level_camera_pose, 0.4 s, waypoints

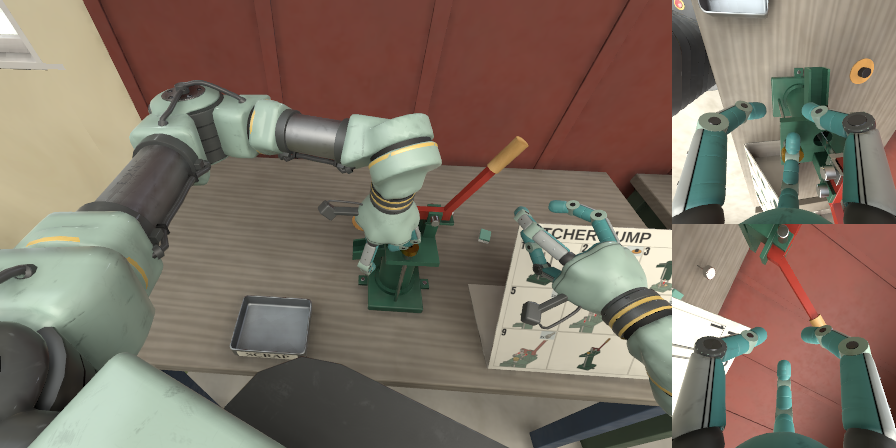R 297 359 327, -22 13 97, -3 -99 12, 46, tips 0 -31 147, 27 15 147, -27 15 147. L 77 463 348, 1 99 14, -45 -12 89, 43, tips 0 32 146, 28 -16 146, -25 -1 143. Base. Head 26 48. Camera 674, 0 75 67, 100 0 0
R574590332478513597497401512046t500500500i500500500m500500500 L519616337501599514455488589043t500500500i500500500m500500500 B500500500 E500500

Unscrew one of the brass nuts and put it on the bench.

R575590331478512597497401512046 L531615339500600508449493586030t500492498i489506496m511492500 B499500500
